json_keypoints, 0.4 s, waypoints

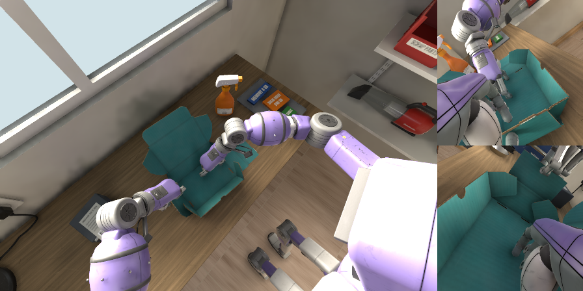R 546 53 811, 1 0 -100, 9 100 0, 41, tips 15 8 117, 15 85 118, 6 43 74, -10 40 66. L 523 234 905, 0 0 -100, -9 100 0, 10, tips 16 -25 107, 19 -57 108, 7 -44 65, -10 -42 58. Base. Camera 359 191 1577, 30 -27 -92, -64 -77 1
{"right": {"points": [545.0, 53.4, 930.6, 543.0, 22.6, 810.7, 548.2, 83.5, 810.5], "thumb": [14.5, 8.1, 117.0], "index": [14.7, 84.9, 118.0], "middle": [6.0, 43.5, 73.9], "ring": [-10.1, 40.2, 66.2]}, "left": {"points": [522.9, 234.0, 1025.4, 521.9, 249.0, 905.4, 524.7, 219.1, 905.4], "thumb": [16.2, -25.4, 107.5], "index": [18.7, -56.8, 108.1], "middle": [6.6, -44.1, 65.4], "ring": [-9.9, -42.2, 57.7]}, "base": [0.0, 0.0, 0.000]}

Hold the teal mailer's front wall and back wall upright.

{"right": {"points": [545.3, 53.1, 916.3, 542.1, 19.2, 796.8, 547.6, 83.5, 795.9], "thumb": [13.5, 8.2, 118.0], "index": [14.1, 91.7, 119.3], "middle": [6.0, 43.5, 73.8], "ring": [-10.0, 40.2, 65.7]}, "left": {"points": [511.6, 224.6, 1059.8, 503.8, 250.6, 939.8, 519.5, 198.3, 939.8], "thumb": [15.0, -11.5, 111.3], "index": [15.9, -78.9, 108.1], "middle": [6.6, -43.1, 72.4], "ring": [-9.9, -40.6, 66.0]}}
